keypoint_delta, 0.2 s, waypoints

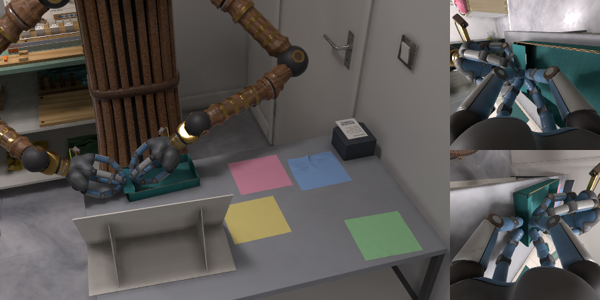R -363 1258 1406, 83 52 21, 53 -60 -59, 22, tips 0 -19 178, 21 3 179, 2 22 180, -19 0 178. L -307 1248 1421, -76 62 -19, 25 56 79, 7, tips 0 13 177, 14 1 178, 2 -14 178, -12 -2 177. Base. Camera 1296, 0 62 78, 100 1 0

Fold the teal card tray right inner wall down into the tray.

R501508502504496489489515508t500501500i491485496m489485493r500500500 L522484506526527515516522499t500505501i504500500m499496500r494501502 B500500500
